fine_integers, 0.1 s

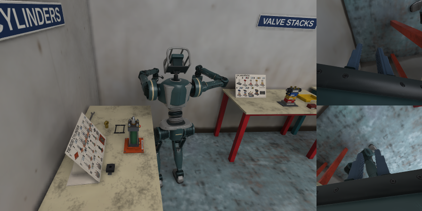R 333 -378 215, 1 -1 -100, -51 -86 0, 25. L 585 30 116, -1 0 -100, -85 53 1, 31. Base. Camera -1337 557 967, 84 -25 -48, -26 -96 5
33313,-37793,21450,30239,-8341,150,2496,58537,3035,11584,15172,-27464,-94,3111,0,0,0

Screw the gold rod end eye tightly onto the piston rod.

33314,-37790,21450,30238,-8340,149,2496,58534,3037,11574,15174,-27461,-93,3111,-273,-438,229
